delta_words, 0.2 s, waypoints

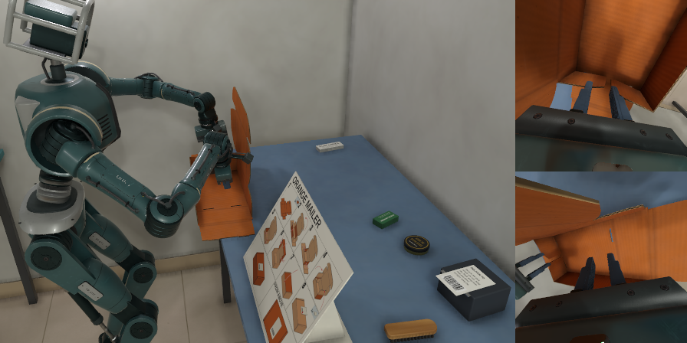R -117 756 1355, 6 87 48, 15 47 -87, 24. L -171 787 1619, 14 99 2, -97 14 -21, 32. Base. Camera 1649, -1 47 88, 100 2 0

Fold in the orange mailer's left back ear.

R right 43 up 3 near 42 tipaway 11 ccw 1 tipright 4 close 24 L right 1 down 17 away 4 tipleft 1 open 2 B500501500
